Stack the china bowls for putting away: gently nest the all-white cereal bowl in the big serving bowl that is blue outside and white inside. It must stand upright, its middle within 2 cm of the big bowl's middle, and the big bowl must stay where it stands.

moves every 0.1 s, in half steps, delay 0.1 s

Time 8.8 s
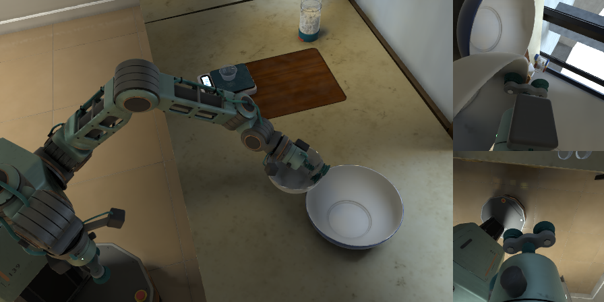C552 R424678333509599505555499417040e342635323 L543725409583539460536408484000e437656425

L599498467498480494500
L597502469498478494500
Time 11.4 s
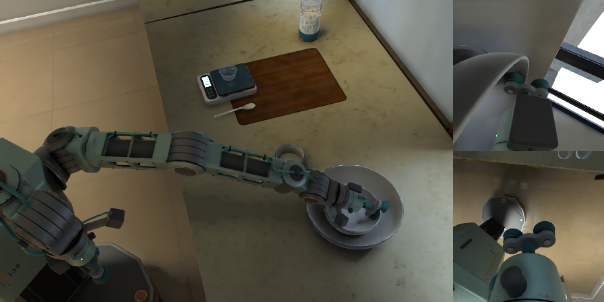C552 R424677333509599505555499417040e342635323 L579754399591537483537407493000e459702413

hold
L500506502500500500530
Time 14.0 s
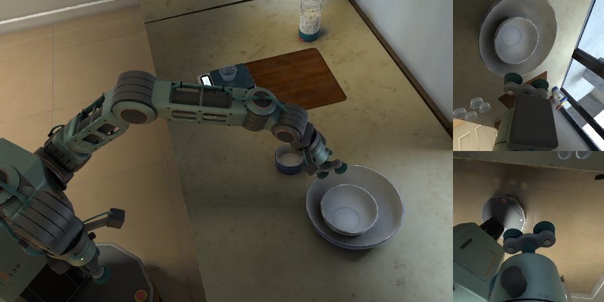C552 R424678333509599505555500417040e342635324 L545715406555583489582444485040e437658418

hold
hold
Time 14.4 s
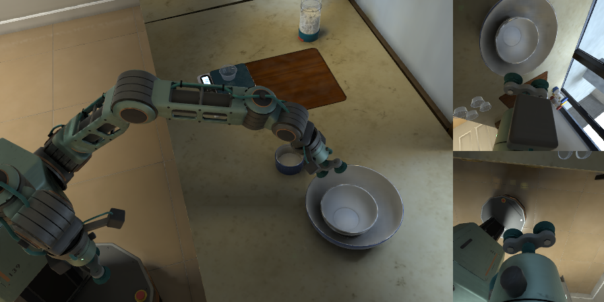C552 R424678333509599505555500417040e342635324 L545714406554583490582445485040e437658418

hold
hold
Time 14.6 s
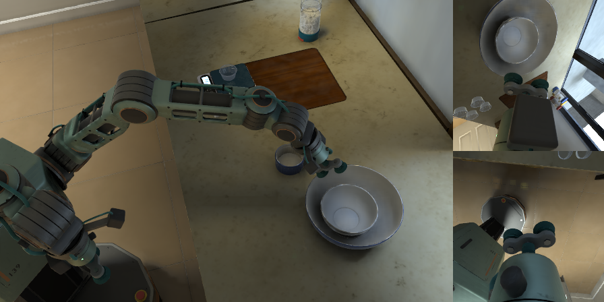C552 R424678333509599505555500417040e342635324 L545714406554583490582445485040e437658418

hold
hold
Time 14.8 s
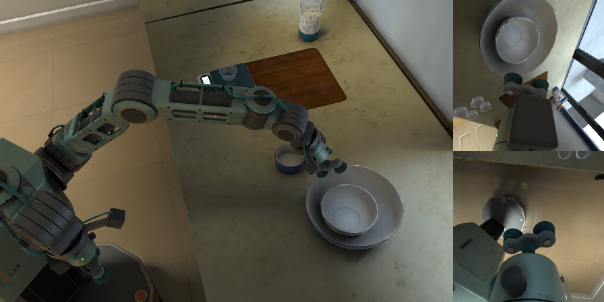C552 R424678333509599505555500417040e342635324 L545714406554583490582445485040e437658418

hold
hold
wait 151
done
